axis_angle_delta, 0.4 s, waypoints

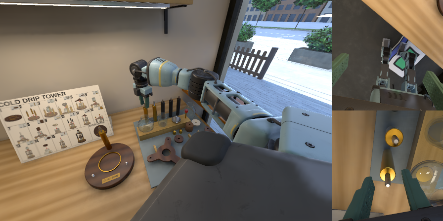R 616 -424 158, -1 -1 -100, -99 10 1, 41. L 328 159 404, 0 0 -100, 0 -100 0, 110. Base. Head -50 38. Camera 155 -66 556, 51 -60 -62, -77 -64 0

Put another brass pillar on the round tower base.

right position: 0.0 -0.1 -4.6; rotation: -0.10 -0.97 -0.20 0.1
left position: 0.0 0.0 0.0
head: 0.0 -0.1
